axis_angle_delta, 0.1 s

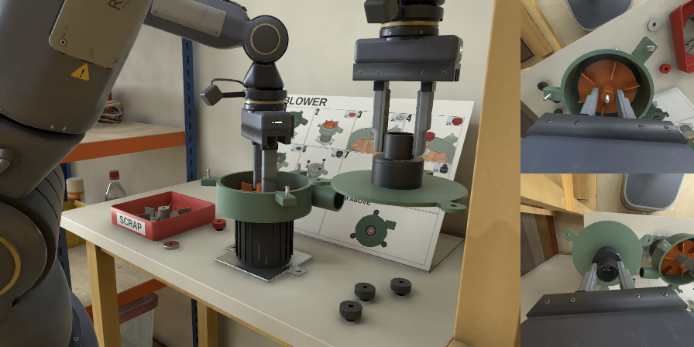R 469 -339 227, 0 0 -100, -20 98 0, 35. L 471 -112 134, 0 0 -100, 47 89 0, 32. Base. Camera -8 -564 304, 70 68 -23, 69 -72 0

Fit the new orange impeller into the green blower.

right position: 0.0 0.0 0.1; rotation: -0.62 -0.77 0.18 0.1; gripper: 2.5
left position: 0.0 0.1 2.9; rotation: -0.21 -0.20 -0.96 1.6; gripper: 4.4
